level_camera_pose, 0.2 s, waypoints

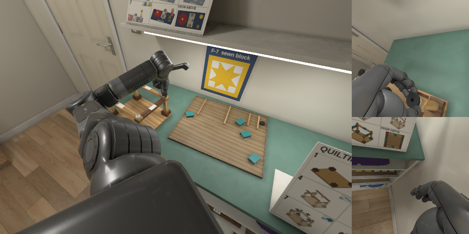R 430 414 -279, -24 97 -8, 92 26 30, 96, tips 15 -12 123, 21 106 124, 4 106 125, -13 107 122, -28 104 102. L -60 448 608, 2 100 -7, 23 -7 -97, 21, tips 16 -28 124, 24 -64 126, 6 -65 125, -10 -40 65, -21 -39 59. Base. Head 62 46. Camera 618, 0 72 70, 100 0 0
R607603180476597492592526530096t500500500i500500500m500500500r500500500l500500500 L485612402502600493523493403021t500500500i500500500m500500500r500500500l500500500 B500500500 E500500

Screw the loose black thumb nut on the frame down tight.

R607604180 L485612402498600493474493404005t501485495i498510497m500507497r500500497l501499497
